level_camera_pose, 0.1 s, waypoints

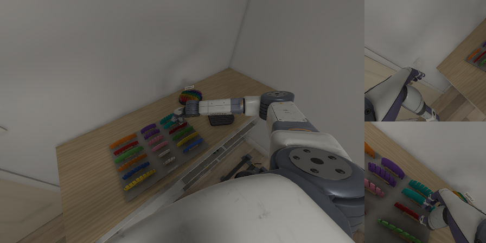R -20 606 495, 0 100 0, -57 0 82, 16, tips 15 35 124, 21 66 125, 4 66 125, -10 41 67, -21 38 63. L -596 199 -29, 0 100 0, 44 0 -90, 96, tips 15 12 123, 21 -106 124, 4 -106 125, -13 -107 122, -28 -104 102. Base. Head -26 50. Camera 688, 0 77 64, 100 0 0
R495651374500600500443500582016t500500500i500500500m500500500r500500500l500500500 L351550243500600500544500410096t500500500i500500500m500500500r500500500l500500500 B500500500 E500500

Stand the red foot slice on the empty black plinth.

R495658374500600500443500582016r499499500 E504500
